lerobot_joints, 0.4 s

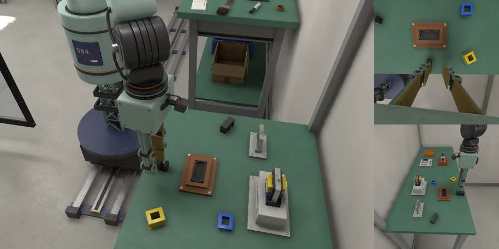R joints -34 48 92 0 40 -48, 731 479 70, 1 0 -100, 99 -13 1, 41. Torso joints 155. Camera 1191 649 676, -70 -13 -70, -19 98 1
{"j1.pos": -34.4, "j2.pos": 47.5, "j3.pos": 92.3, "j4.pos": 0.0, "j5.pos": 39.8, "j6.pos": -48.1, "grip.pos": 23, "t1.pos": 155.4}

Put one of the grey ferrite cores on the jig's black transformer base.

{"j1.pos": -34.4, "j2.pos": 47.8, "j3.pos": 92.2, "j4.pos": 0.3, "j5.pos": 40.0, "j6.pos": -48.3, "grip.pos": 23, "t1.pos": 155.3}
